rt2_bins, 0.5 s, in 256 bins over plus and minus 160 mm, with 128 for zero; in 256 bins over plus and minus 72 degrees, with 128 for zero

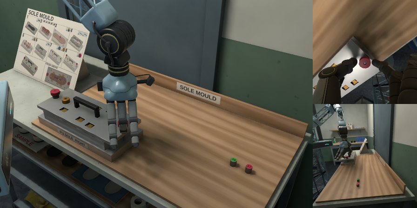R 473 180 118, 0 0 -100, -18 -98 0, 41, tips 0 -34 175, 30 122 159, 0 30 178, -30 119 162. Base. Camera 314 -640 729, 26 79 -55, 95 -32 0

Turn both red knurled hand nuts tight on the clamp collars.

0 129 128 128 128 128 215 186 128 128 128 128 128 128 128 128 128 128 129 128 128 128 128
